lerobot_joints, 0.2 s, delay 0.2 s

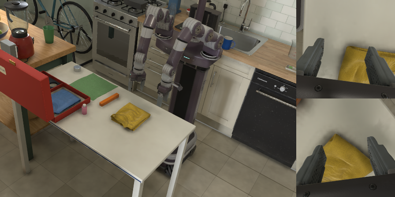R joints -15 56 1 97 -2 23 -37, 490 -80 927, 4 0 -100, -81 59 -4, 70. L joints -8 60 -9 106 -1 20 -76, 491 128 932, 6 0 -100, 99 8 6, 70. Torso joints 815. Base. Camera 1875 862 2048, -70 -42 -58, -59 80 12
{"right_j1.pos": -14.7, "right_j2.pos": 56.3, "right_j3.pos": 1.4, "right_j4.pos": 97.1, "right_j5.pos": -2.2, "right_j6.pos": 22.6, "right_j7.pos": -37.2, "right_grip.pos": 75, "left_j1.pos": -8.3, "left_j2.pos": 60.0, "left_j3.pos": -9.4, "left_j4.pos": 106.4, "left_j5.pos": -1.3, "left_j6.pos": 19.6, "left_j7.pos": -75.6, "left_grip.pos": 74, "t1.pos": 814.7, "forward.pos": 0.0, "left.pos": 0.0, "turn_left.pos": 0.0}

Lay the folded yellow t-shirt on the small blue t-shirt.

{"right_j1.pos": -14.9, "right_j2.pos": 59.1, "right_j3.pos": 1.7, "right_j4.pos": 94.0, "right_j5.pos": -3.3, "right_j6.pos": 20.6, "right_j7.pos": -52.0, "right_grip.pos": 75, "left_j1.pos": -12.5, "left_j2.pos": 63.3, "left_j3.pos": -9.2, "left_j4.pos": 102.2, "left_j5.pos": -3.8, "left_j6.pos": 17.8, "left_j7.pos": -71.9, "left_grip.pos": 74, "t1.pos": 814.7, "forward.pos": 0.0, "left.pos": 0.0, "turn_left.pos": 0.0}
